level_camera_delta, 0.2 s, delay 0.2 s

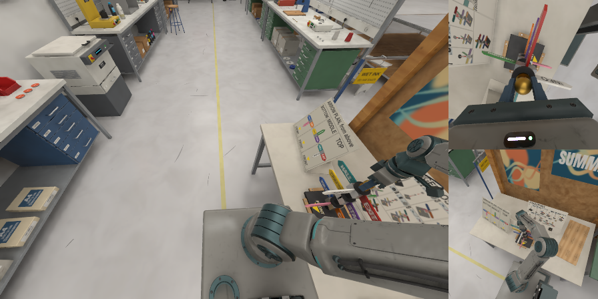R 548 541 238, -1 100 1, -90 0 -44, 33. Base. Camera 834, 0 80 61, 100 0 0

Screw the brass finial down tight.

R498501499498605501494 B500500500
